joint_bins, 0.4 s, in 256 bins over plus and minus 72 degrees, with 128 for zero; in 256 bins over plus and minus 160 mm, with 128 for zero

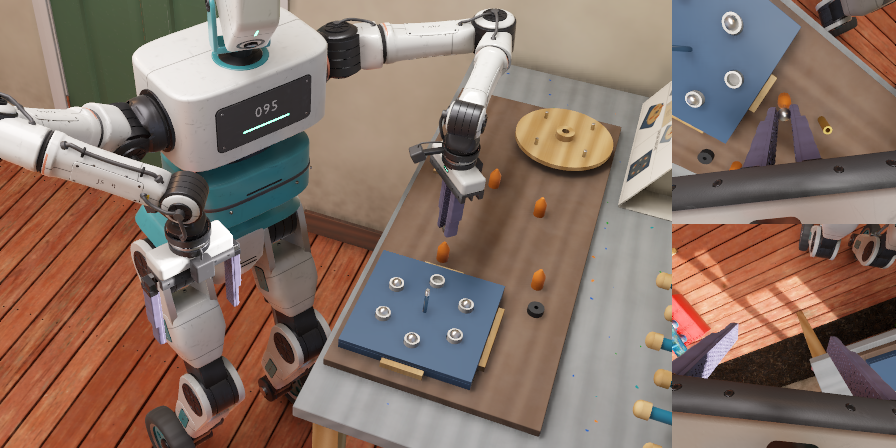R joints -22 128 29 125 120 -72 47, 350 -280 180, 0 0 -100, 0 100 0, 128. L joints 100 62 -96 121 -85 90 -48, 384 263 111, -1 0 -100, -96 27 1, 18. Torso joints 361. Base. Camera 1240 -733 1312, -56 47 -68, 61 79 4

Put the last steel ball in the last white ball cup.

128 128 128 128 128 128 128 255 121 102 128 108 125 123 133 20 128 128 128 128
